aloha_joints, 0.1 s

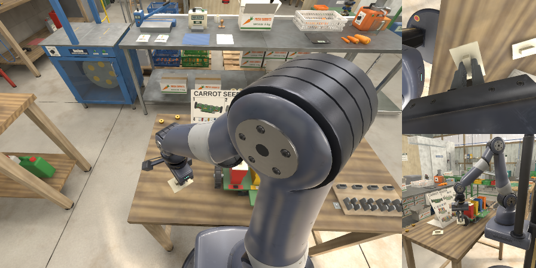R joints -44 22 109 0 50 98, 304 239 132, 0 -1 -100, 80 60 -1, 13. Torso joints 534. Base. Camera 18 157 716, 65 2 -76, 4 -100 0
[-0.775, 0.380, 1.903, 0.000, 0.865, 1.703, 0.11, 0.534, 0.000, 0.000, 0.000]

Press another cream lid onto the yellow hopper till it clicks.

[-0.735, 0.262, 1.873, -0.002, 1.014, 1.612, 0.00, 0.534, 0.000, 0.000, 0.000]
